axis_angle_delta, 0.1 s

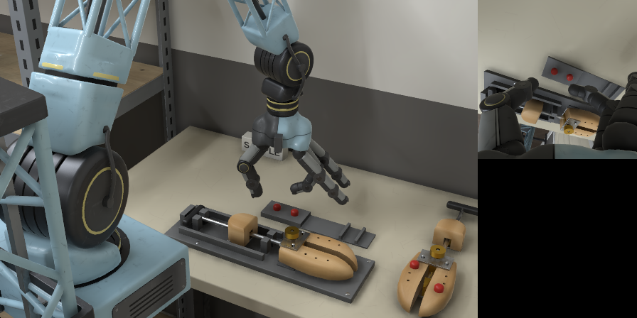R 557 -6 66, -1 -1 -100, 49 -87 0, 54, tips 0 -48 174, 30 124 157, 0 30 160, -30 123 159. Camera -390 -672 795, 67 55 -49, 63 -78 -1

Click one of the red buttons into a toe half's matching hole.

position: 0.7 0.7 -2.0; rotation: 0.05 -0.02 1.00 9.5; gripper: 4.0; thumb: 0.0 1.1 -1.6; index: 0.0 0.0 0.0; middle: 0.0 -0.5 -0.1; ring: 0.0 0.2 -0.1
